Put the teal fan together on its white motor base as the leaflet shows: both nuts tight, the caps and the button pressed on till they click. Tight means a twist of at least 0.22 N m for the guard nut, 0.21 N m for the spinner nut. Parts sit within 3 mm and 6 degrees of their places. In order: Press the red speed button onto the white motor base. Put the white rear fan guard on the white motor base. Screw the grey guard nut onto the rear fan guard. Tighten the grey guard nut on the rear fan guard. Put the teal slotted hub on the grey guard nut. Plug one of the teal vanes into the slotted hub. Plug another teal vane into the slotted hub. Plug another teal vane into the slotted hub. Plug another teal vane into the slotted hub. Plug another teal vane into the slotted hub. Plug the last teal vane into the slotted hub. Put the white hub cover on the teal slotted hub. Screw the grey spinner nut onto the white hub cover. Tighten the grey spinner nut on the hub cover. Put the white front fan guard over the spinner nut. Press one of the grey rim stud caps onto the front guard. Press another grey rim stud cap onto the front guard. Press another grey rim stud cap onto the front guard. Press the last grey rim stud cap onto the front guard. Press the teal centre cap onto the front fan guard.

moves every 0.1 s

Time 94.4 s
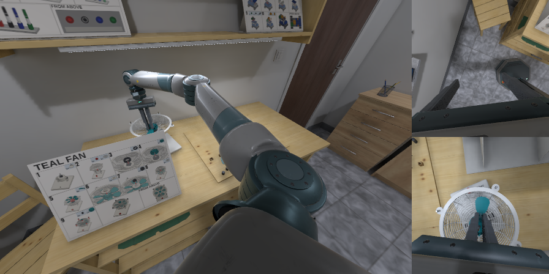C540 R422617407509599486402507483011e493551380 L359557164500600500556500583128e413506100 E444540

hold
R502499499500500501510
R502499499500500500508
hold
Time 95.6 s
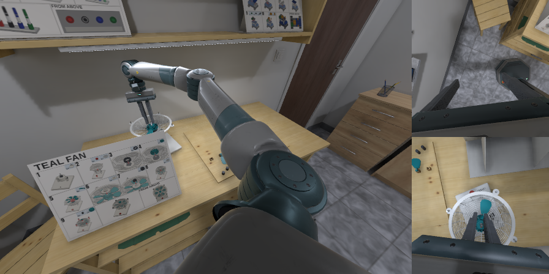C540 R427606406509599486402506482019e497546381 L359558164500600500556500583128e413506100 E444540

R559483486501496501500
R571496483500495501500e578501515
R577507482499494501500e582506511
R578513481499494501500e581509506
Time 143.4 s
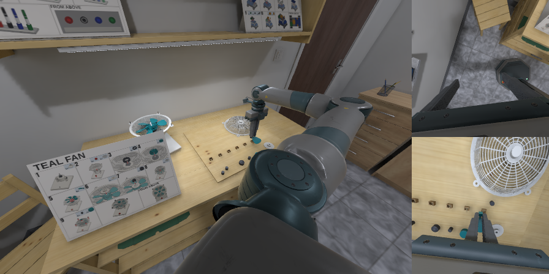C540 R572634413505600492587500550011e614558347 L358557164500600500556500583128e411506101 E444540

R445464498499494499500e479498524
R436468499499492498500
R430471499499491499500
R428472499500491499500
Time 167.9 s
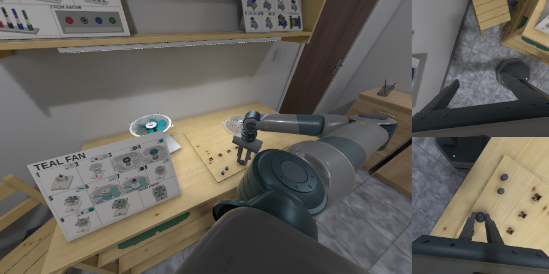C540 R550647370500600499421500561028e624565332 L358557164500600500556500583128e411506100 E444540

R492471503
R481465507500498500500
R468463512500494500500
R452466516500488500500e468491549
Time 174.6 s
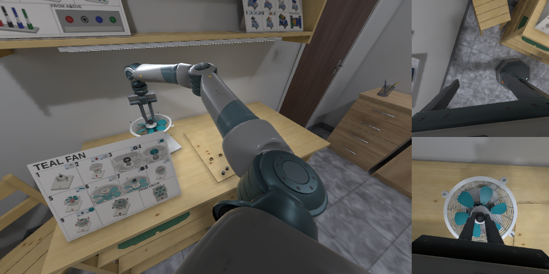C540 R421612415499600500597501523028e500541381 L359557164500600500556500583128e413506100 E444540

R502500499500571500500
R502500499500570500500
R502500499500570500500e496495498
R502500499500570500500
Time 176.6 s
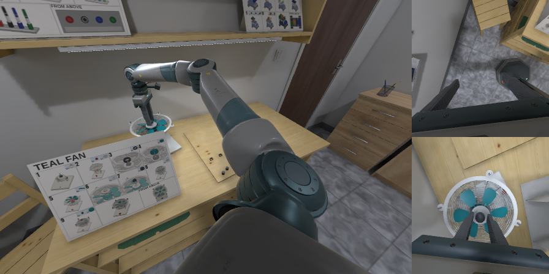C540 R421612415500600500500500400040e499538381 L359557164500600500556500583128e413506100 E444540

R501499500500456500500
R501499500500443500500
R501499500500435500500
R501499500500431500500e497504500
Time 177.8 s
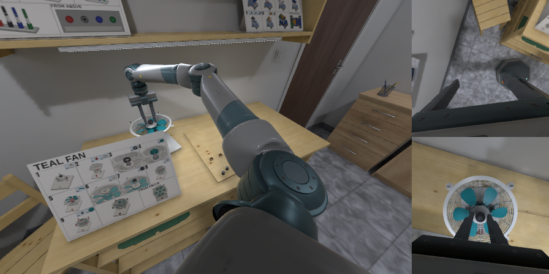C540 R421612415500600500586500552040e500541381 L359557164500600500556500583128e413506100 E444540

R501499500500430500500
R501500500500430500500
R501500500500430500500
R501499500500430500500
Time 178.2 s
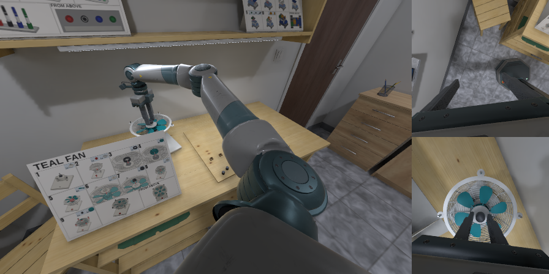C540 R421612415500600500512500599040e500542382 L359557164500600500556500583128e413506100 E444540

R502499499500430499500
R502499499500429499500
R501499499500429499500e495502499
R501499500499430500500
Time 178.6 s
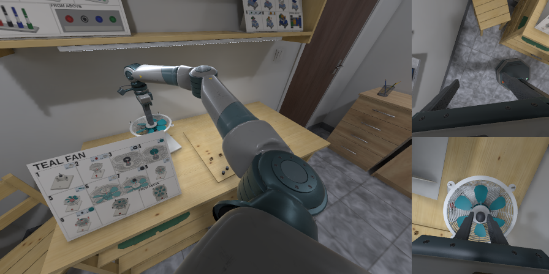C540 R421612415500600501435500576040e500543382 L359557164500600500556500583128e413506100 E444540

R501499500499430500500
R501499500500430500500
R501500500500429500500
R501500499500429500500
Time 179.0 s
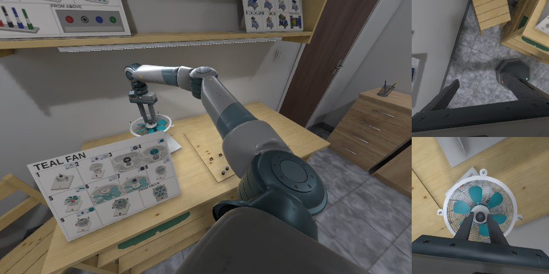C540 R421612415500600500400500506040e500544382 L359557164500600500556500583128e413506100 E444540

R501500499500430499500e497500498
R502499499500432499500
R501499500500441500500
R501498500500453500500
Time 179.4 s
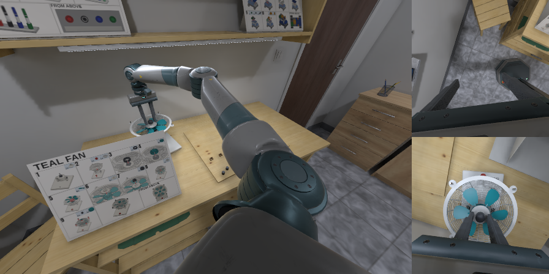C540 R421612415500600500425500434040e500544382 L359557164500600500556500583128e413506100 E444540

R501499500500469500500
R502499500500483500500
hold
R501499500500497500500
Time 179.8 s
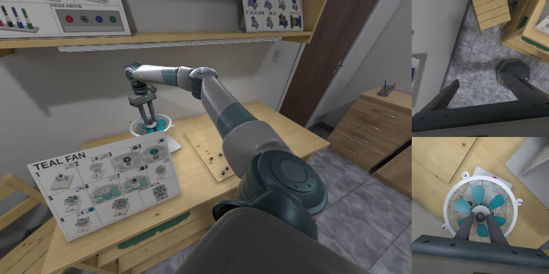C540 R421612415500600500446500416040e500545382 L359557164500600500556500583128e413506100 E444540

hold
R501499499500500500461
hold
hold
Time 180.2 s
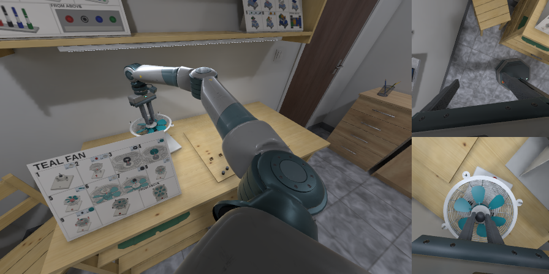C540 R421612415500600500447500415028e500545382 L359557164500600500556500583128e413506100 E444540

hold
R501499500500502500500
R501499500500513500500
R501499500500526500500
R501499500500544500500
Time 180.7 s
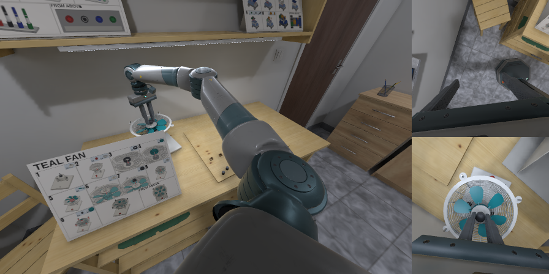C540 R421612415500600500437500422028e500545382 L359557164500600500556500583128e413506100 E444540

R501499500500558500500
R501500500501566500500
R501500500501569500500e499497498
R502500500501570500500
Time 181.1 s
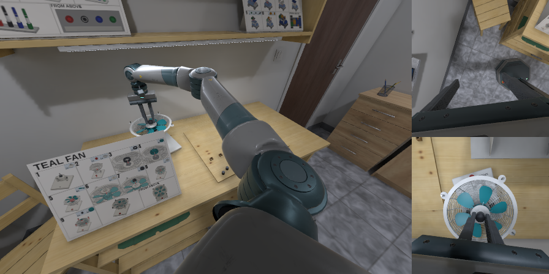C540 R421612415500600500402500482028e500544382 L359557164500600500556500583128e413506100 E444540

R502500500501571500500
R502500500500571500500
R502500500500571500500
R501500500500571500500
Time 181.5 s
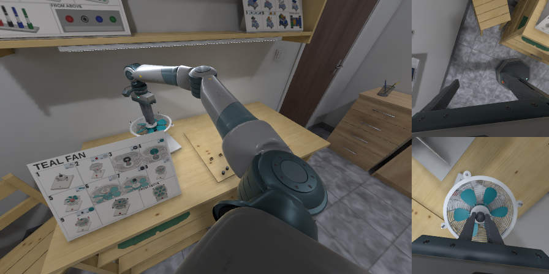C540 R421612415500600500419500559028e500544382 L359557164500600500556500583128e413506100 E444540

R501500500501571500500e498496498
R501500500501571500500
R502500500501571500500
R502500500501571500500
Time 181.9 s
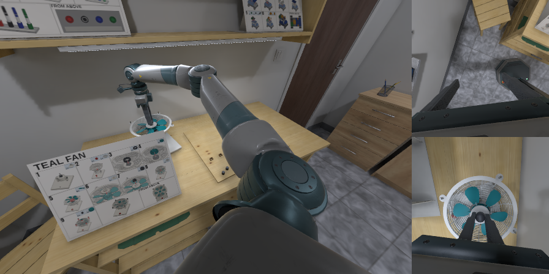C540 R421612415500600500488500599028e499543382 L359557164500600500556500583128e413506100 E444540

R502500500501571500500
R502500500501571500500
R502500500501571500500
R502500500501571500500e496496499
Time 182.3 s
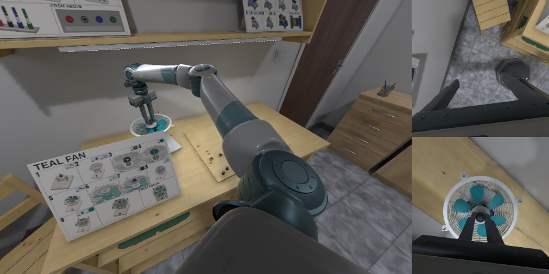C540 R421612415500600500557500582028e500542382 L359557164500600500556500583128e413506100 E444540

R502500499501571500500
R502500499501571500500
R502500499501571500500
R502500499500571500500
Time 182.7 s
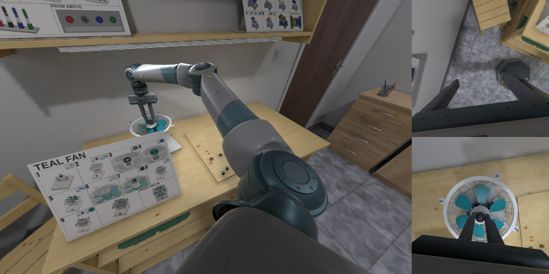C540 R421612415499600500600501504028e500541382 L359557164500600500556500583128e413506100 E444540

R502500499500571500500
R501500499500572500500e495494497
R501500499500572500500
R502500500500571500500
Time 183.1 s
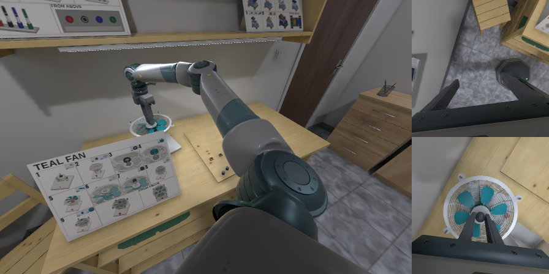C540 R421612415500600500578500437028e500539381 L359557164500600500556500583128e413506100 E444540

R502500500500569500500
R502500500500559500500
R502500500500546500500
R501499499500528500500
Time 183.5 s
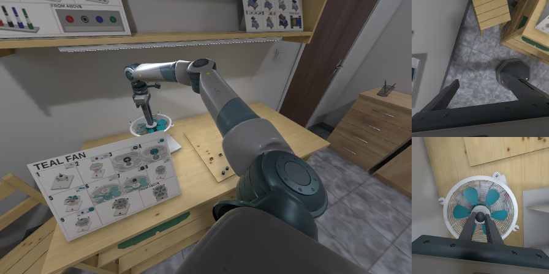C540 R421612415500600500514500401028e499538381 L359557164500600500556500583128e413506100 E444540

hold
hold
hold
hold
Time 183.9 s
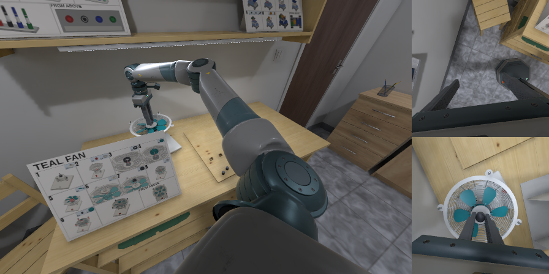C540 R421612415500600500496500400028e499538381 L359557164500600500556500583128e413506100 E444540

R502499500500500500512
hold
R502499500500498500500
R501499500500487500500
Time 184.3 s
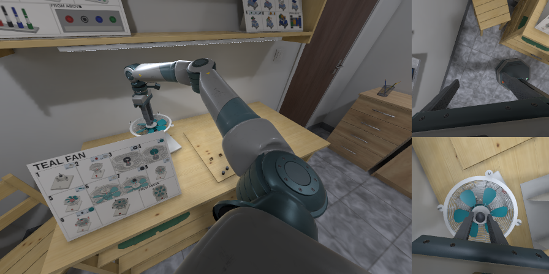C540 R421612415500600500496500400040e499538381 L359557164500600500556500583128e413506100 E444540

R501500500500474500500
R501500499500456500500
R501499499500443500500
R501499499500434500500
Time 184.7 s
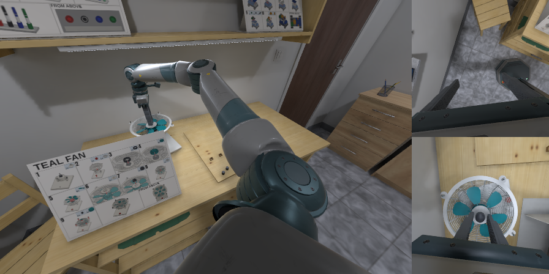C540 R421612415500600500529500404040e499539381 L359557164500600500556500583128e413506100 E444540

R501499500500431500500
R501499500500430500500
R501499500500430500500e497503500
R501499500500430500500
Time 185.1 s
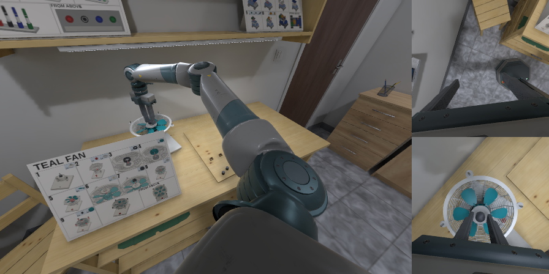C540 R421612415500600500593500463040e500540381 L359557164500600500556500583128e413506100 E444540

R501500500500430500500
R502500500500429500500
R501499500500429500500
R501499500500429500500
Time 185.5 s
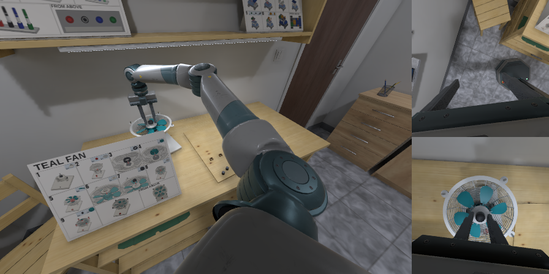C540 R421612415500600500591500543040e500542382 L359557164500600500556500583128e413506100 E444540

R501499500500430500500
R501499499499430500500e497502499
R502499499499430500500
R501499500500430500500
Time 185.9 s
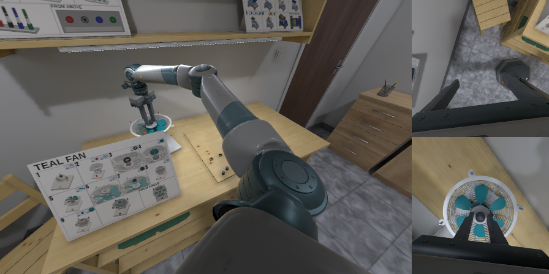C540 R421612415500600500531500595040e500542382 L359557164500600500556500583128e413506100 E444540

R501499500500430500500
R501500500500430500500
R501499500500429500500
R502499500500429500500
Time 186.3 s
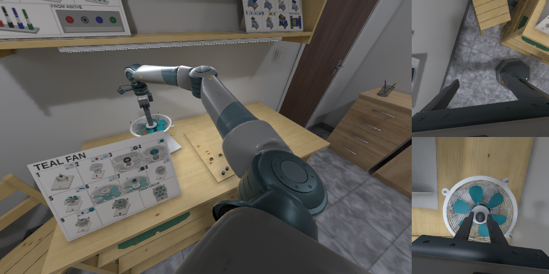C540 R421613415500600500453500588040e500544382 L359557164500600500556500583128e413506100 E444540

R501499499500429500500
R501499499500430500500e497501499
R501500499500430499500
R501499500500430499500
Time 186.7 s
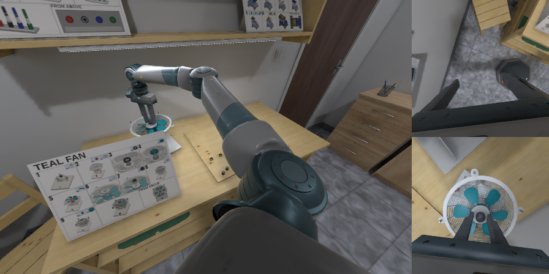C540 R421612415500600500403500526040e500544382 L359557164500600500556500583128e413506100 E444540

R501499500500430500500
R501499500500430500500
R502499500500431500500
R502499499500440500500
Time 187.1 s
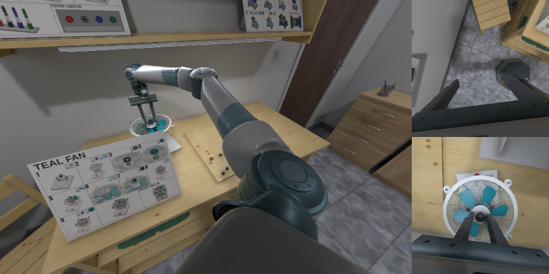C540 R421612415500600500410500456040e500545382 L359557164500600500556500583128e413506100 E444540

R502499499500453500500
R501499499500470500500
R501499500500483500500
hold
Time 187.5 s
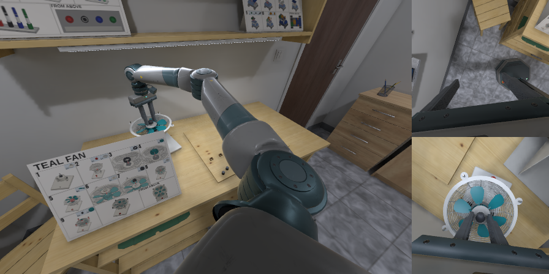C540 R421612415500600500445500417040e500546382 L359557164500600500556500583128e413506100 E444540

hold
hold
R501499499500500500461
hold
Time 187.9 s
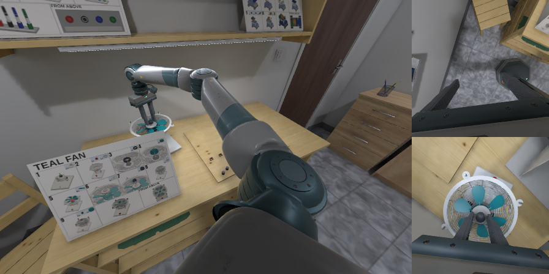C540 R421612415500600500447500415029e500546382 L359557164500600500556500583128e413506100 E444540

R501499500
hold
R501499500500502500500
R501499500500513500500
R501499500500526500500e498496498
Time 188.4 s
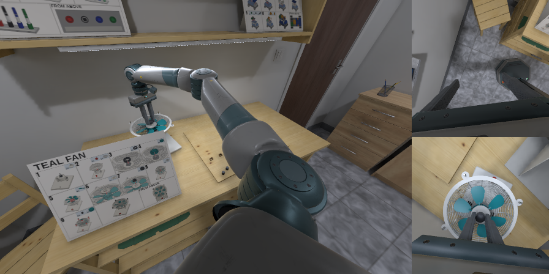C540 R421612415500600500444500417028e500546382 L359557164500600500556500583128e413506100 E444540

R501499500501544500500
R501499500501558500500
R501499500501566500500
R501499500500569500500
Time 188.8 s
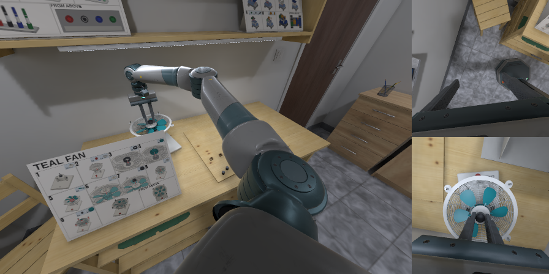C540 R421612415500600500407500462028e500544382 L359557164500600500556500583128e413506100 E444540

R501499500500571500500
R501499500501571500500
R502499500501571500500
R502499500501571500500e497496499
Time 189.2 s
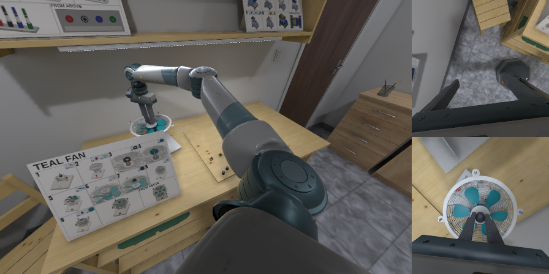C540 R421612415500600500409500542028e500544382 L359557164500600500556500583128e413506100 E444540

R502499500500571500500
R502499500500571500500
R502499500500571500500
R502499500501571500500
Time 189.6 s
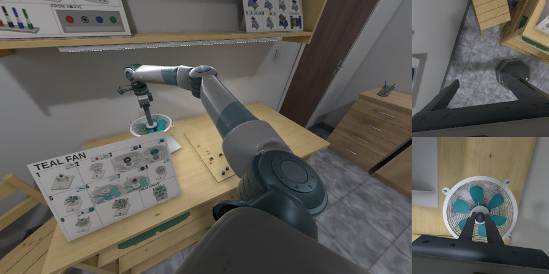C540 R421613415500600500469500595028e500543382 L359557164500600500556500583128e413506100 E444540

R502499500501571500500
R502499500501571500500e497495498
R502499499501571500500
R502499499501571500500
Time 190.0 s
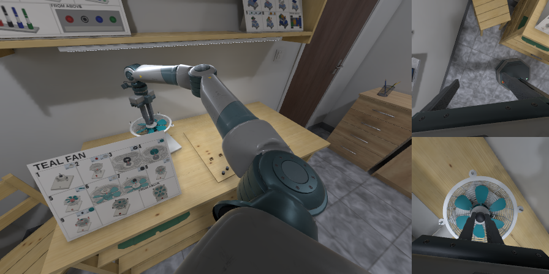C540 R421612415500600500539500592028e500542381 L359557164500600500556500583128e413506100 E444540

R502499499501571500500
R502499499500571500500
R502499499500571500500
R502499499500571500500
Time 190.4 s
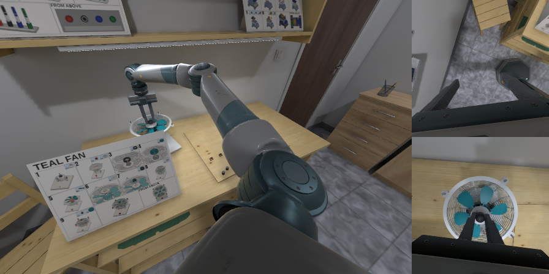C540 R421612415500600500597500524028e500541381 L359557164500600500556500583128e413506100 E444540

R502499499500571500500
R502499499500571500500e496495498
R502499499500571500500
R501499499500571500500
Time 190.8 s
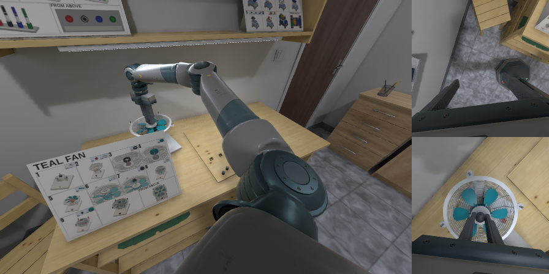C540 R421612415500600500584500446028e500540381 L359557164500600500556500583128e413506100 E444540

R501499499500571500500
R501499499500569500500
R501499499500559500500
R501499499500546500500
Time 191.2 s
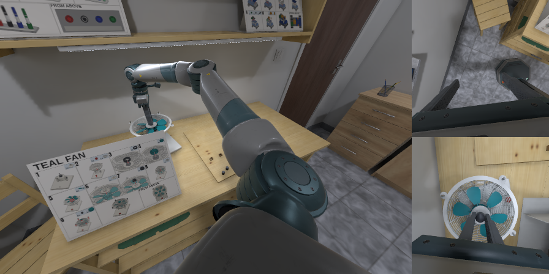C540 R421612415500600500529500404028e499539381 L359557164500600500556500583128e413506100 E444540

R501499499500528500500
hold
hold
hold
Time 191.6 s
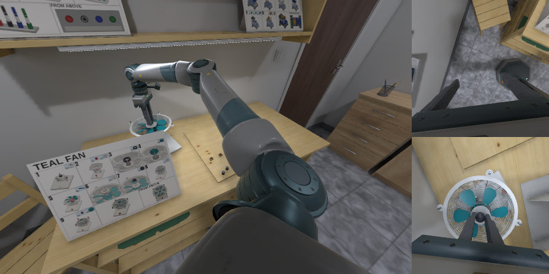C540 R421612415500600500497500400028e499538381 L359557164500600500556500583128e413506100 E444540

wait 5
R500499499
hold
hold
R500499499500500500512
hold
hold
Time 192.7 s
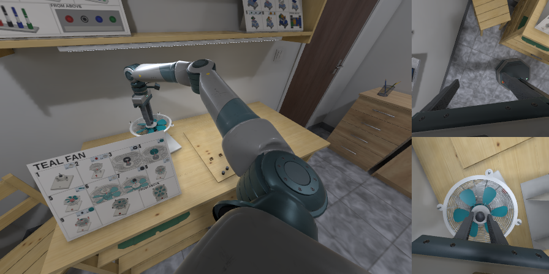C540 R421612415500600500497500400040e499538381 L359557164500600500556500583128e413506100 E444540

hold
R502499500500493500500
R502499500500481500500
R502499500500465500500
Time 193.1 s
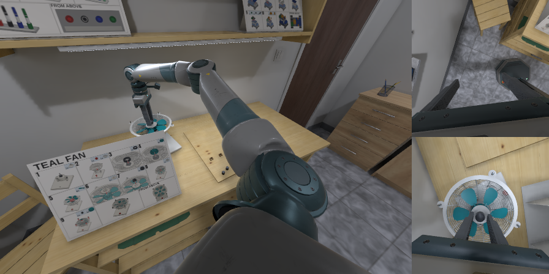C540 R421612415500600500509500400040e499538381 L359557164500600500556500583128e413506100 E444540

R501500500500449500500
R501499500500438500500e498501499
R501499500500433500500
R501498499500431500500
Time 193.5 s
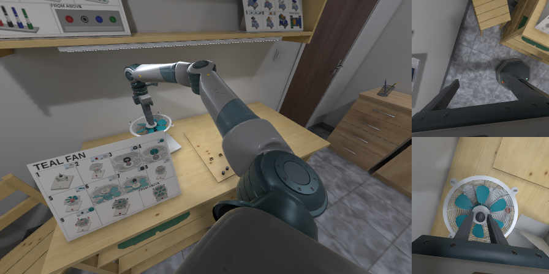C540 R421612415500600500571500429040e499539381 L359557164500600500556500583128e413506100 E444540

R501499499500430500500
R501499500500429500500
R501500500500429500500
R502499500500430500500
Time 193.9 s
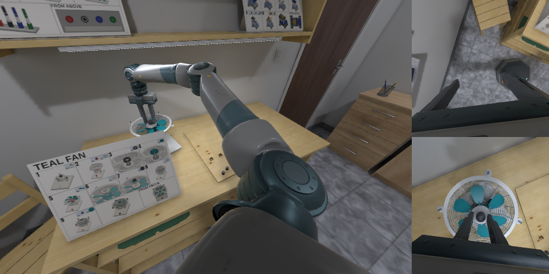C540 R421612415500600500600500493040e499541381 L359557164500600500556500583128e413506100 E444540

R502500500500430500500
R501499500500430500500
R501499500500430500500
R501499500500430500500e496502500
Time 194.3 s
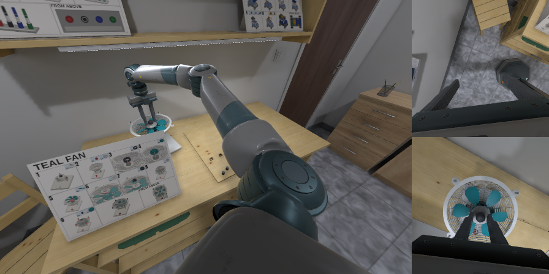C540 R421612415500600501567500575040e500542382 L359557164500600500556500583128e413506100 E444540

R501499499499429500500
R502499499499429500500
R501499499500429500500
R502500500500430500500
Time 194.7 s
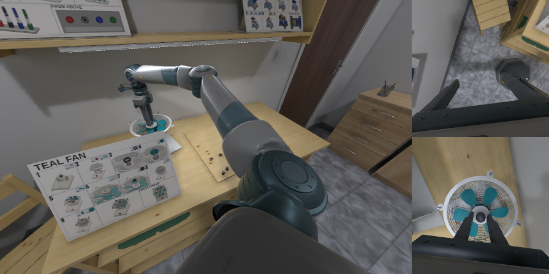C540 R421613415500600500491500600040e500543382 L359557164500600500556500583128e413506100 E444540

R501499500500430500500
R501499500500430500500
R501499500500430500500
R501499500500430500500e496500499
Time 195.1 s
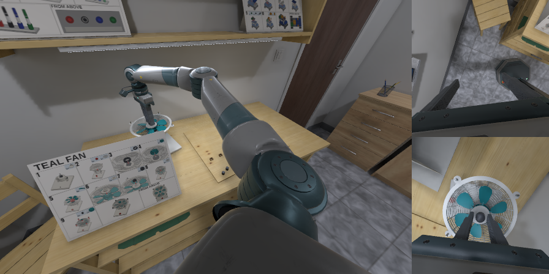C540 R421613415500600500422500562040e500544382 L359557164500600500556500583128e413506100 E444540

R501500500500430499500
R501499499500429499500
R501499499500429500500
R501499499500429500500
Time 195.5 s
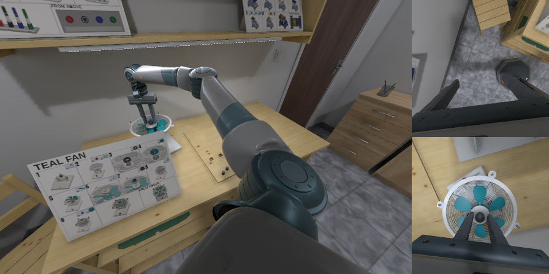C540 R421613415500600500400500495040e500544382 L359557164500600500556500583128e413506100 E444540

R502499500500430500500
R502499500500436500500
R501499500500446500500
R501499500500461499500
